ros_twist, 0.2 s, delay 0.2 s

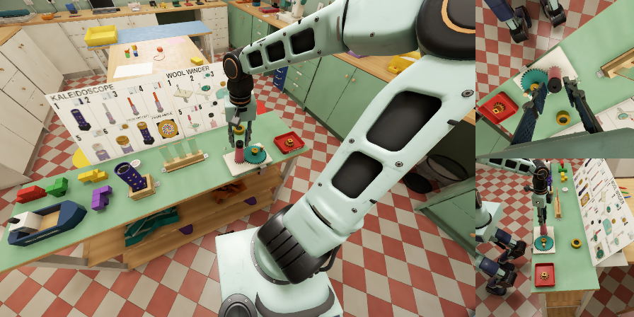R 407 26 901, 1 0 -100, 11 99 0, 40. Camera -7 120 1354, 59 -12 -80, -20 -98 0

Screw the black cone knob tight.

twist: {linear: {x: -0.001, y: -0.001, z: 0.002}, angular: {x: 0.00, y: 0.00, z: 0.74}}
gripper: {position: 0.022}
